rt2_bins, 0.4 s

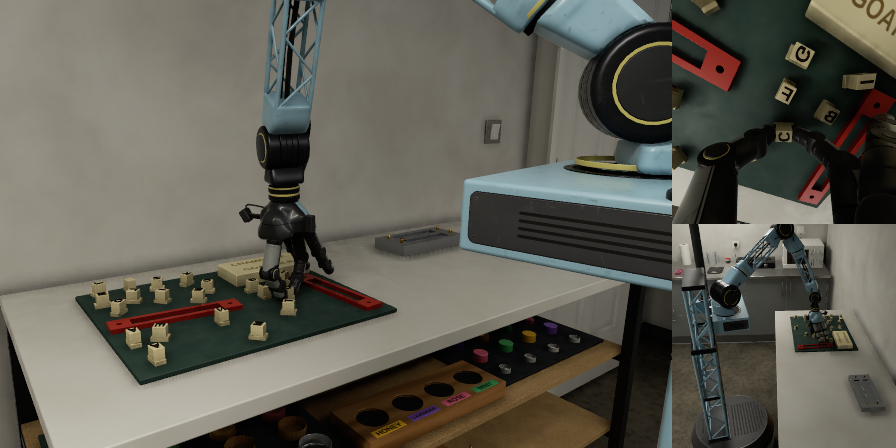R 638 54 44, 1 -5 -100, 21 -98 5, 18, tips 0 -22 176, 30 116 165, 0 19 178, -30 116 164. Base. Camera -106 765 395, 64 -74 -21, -75 -66 2

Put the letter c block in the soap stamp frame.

0 128 123 158 126 128 131 250 128 130 128 128 124 131 128 127 128 128 124 131 128 128 128
